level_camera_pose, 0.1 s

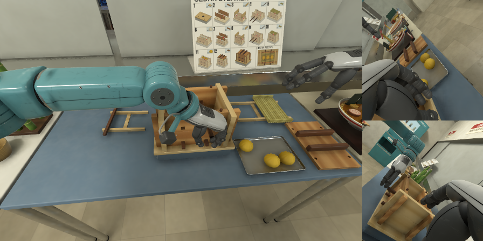R 340 240 356, -40 91 4, -91 -41 9, 96, tips 15 -12 123, 24 101 126, 7 106 126. L 74 345 264, 3 100 8, -99 4 -15, 19, tips 16 -29 125, 24 -64 126, 7 -63 125. Base. Head -5 45. Camera 496, 0 70 71, 100 0 0
R585560339460591504409459509096t500500500i500500500m500500500 L519586316503600508401504485019t500500500i500500500m500500500 B500500500 E500500

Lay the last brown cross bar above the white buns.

Ri500504499 L518586320502600507401503485019t499500500
